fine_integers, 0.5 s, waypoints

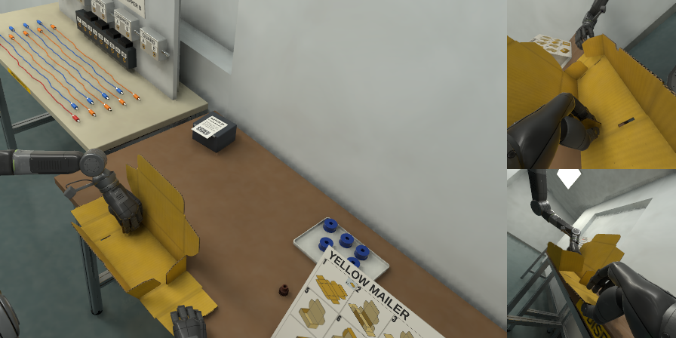R 411 -226 18, 33 70 -63, 27 57 78, 27, tips 15 26 125, 21 67 125, 4 67 125, -12 68 122, -27 70 109. L 489 119 18, 14 -4 -99, -11 99 -5, 0, tips 16 -39 123, 20 -51 126, 5 -50 124, -12 -48 121, -26 -48 109. Base. Camera -30 -772 1171, 57 49 -66, 72 -68 12
41109,-22584,1811,5845,26084,12492,2658,1460,2574,12461,2064,6717,12543,398,6747,12527,-1232,6803,12167,-2744,7003,10937,48851,11936,1812,-1754,29956,-698,0,1605,-3883,12290,1980,-5083,12559,475,-4981,12390,-1243,-4776,12069,-2588,-4829,10866,0,0,0

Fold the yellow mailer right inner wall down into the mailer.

42837,-18079,10305,2935,28942,10080,2589,1501,2580,12439,2062,6720,12540,398,6774,12575,-1233,6739,12167,-2733,6979,10937,48504,12167,534,-1705,30111,-440,0,1965,-7005,10706,1934,-2993,11537,491,-4338,12057,-1179,-4476,11933,-2634,-4856,10889,-55,-4,3
